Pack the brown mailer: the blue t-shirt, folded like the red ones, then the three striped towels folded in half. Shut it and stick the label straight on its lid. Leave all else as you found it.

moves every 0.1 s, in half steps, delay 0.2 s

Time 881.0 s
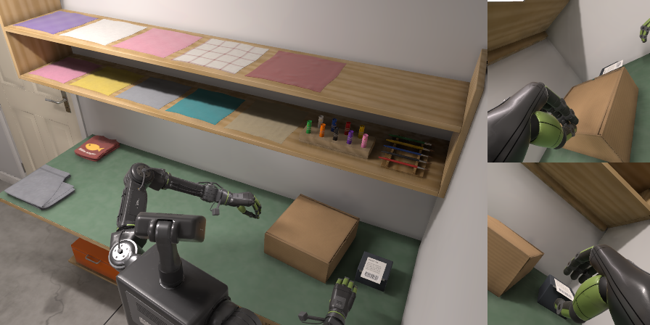C535 R593806489533561572526421556040t515520624i521574625m504575625r488575622l473577609e531815381 L515787570553585503415553495000t513459623i521450625m505450625r488449622l472447609e407725548

hold
R498498499 B503498500
B512491500
B525482500
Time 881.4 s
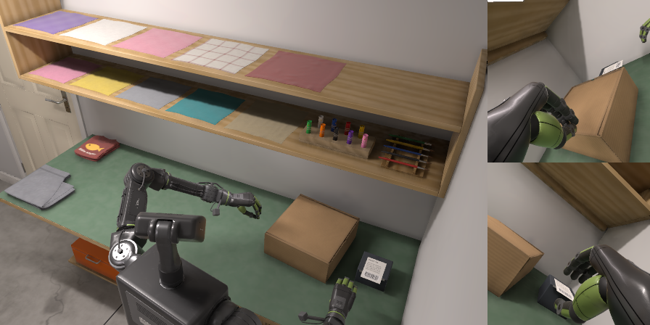C535 R593806489533561572526421555040t515520624i521574625m504575625r488575622l473577609e531815381 L515787570553585503415553495000t513459623i521450625m505450625r488449622l472447609e408725548

B535474500
B538472500
B535474500
B526481500
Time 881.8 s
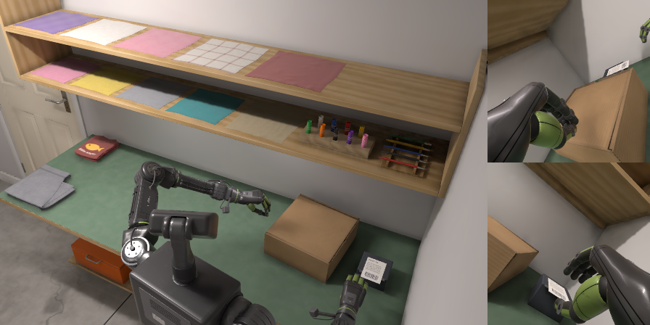C535 R609806494533562571527421556040t515520624i521574625m504575625r488575622l473577609e547815386 L531787575553585503415553495000t513459623i521450625m505450625r488449622l472447609e424725553

B512491500
hold
hold
hold
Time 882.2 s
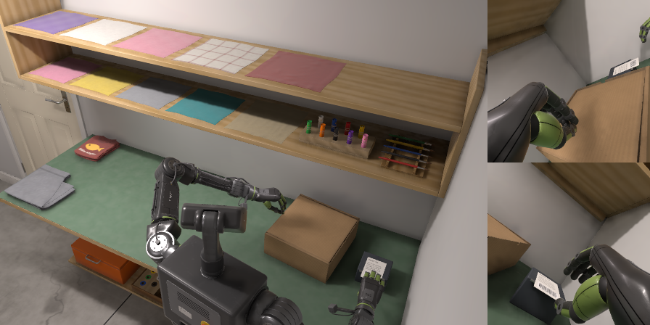C535 R618806497533561572526421556040t515520624i521574625m504575625r488575622l473577609e554815388 L540787578553585503415553495000t513459623i521450625m505450625r488449622l472447609e430725556

hold
hold
hold
hold
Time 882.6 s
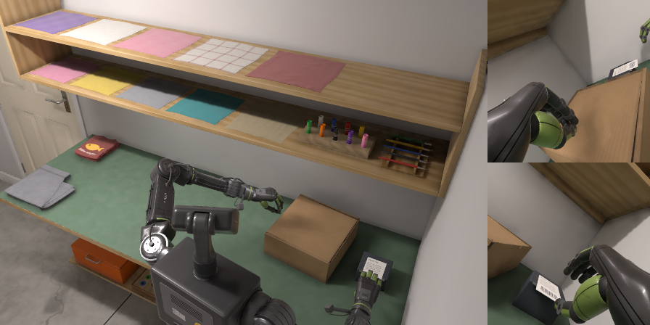C535 R617806497533562571526421556040t515520624i521574625m504575625r488575622l473577609e554815389 L539787578553585503415553495000t513459623i521450625m505450625r488449622l472447609e431725556

hold
hold
hold
Rt500497501i500504501m500501500r500499499
